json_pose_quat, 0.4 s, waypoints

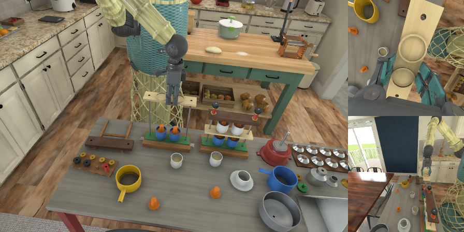R 629 -22 1142, 0 1 -100, -95 30 1, 57. Camera 1343 -193 1674, -73 19 -66, 19 98 7
{"arm": {"position": [0.629, -0.022, 1.142], "rotation": [0.001, -0.591, 0.807, 0.005], "gripper": 0.057}}

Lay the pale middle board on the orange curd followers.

{"arm": {"position": [0.627, -0.022, 1.122], "rotation": [0.047, -0.591, 0.805, -0.011], "gripper": 0.049}}
